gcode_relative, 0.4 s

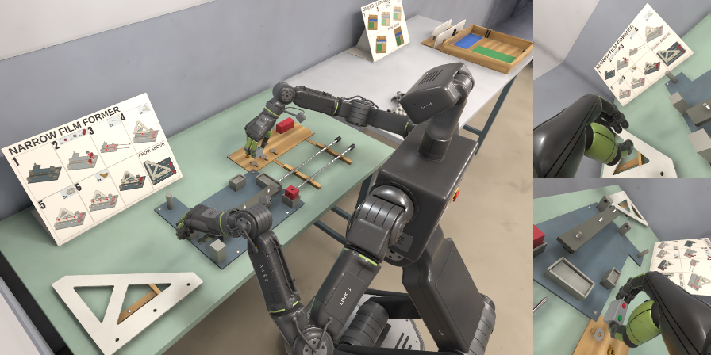R 570 -11 111, 17 -3 -99, 11 99 -1, 35, tips 16 22 124, 24 72 125, 7 72 125, -10 42 56, -22 41 51. L 415 451 189, 33 18 -93, -94 -3 -34, 18, tips 15 -30 124, 21 -63 125, 4 -63 126, -12 -64 122, -28 -66 110. Base. Camera -91 891 980, 42 -62 -67, -80 -59 5

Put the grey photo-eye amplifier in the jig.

T1 G91 G1 X0.3 Y84.1 Z-1.2 A0.0 B0.0 C0.0 S20.3
T2 G91 G1 X0.0 Y0.3 Z-0.2 A0.0 B0.0 C0.0 S18.0
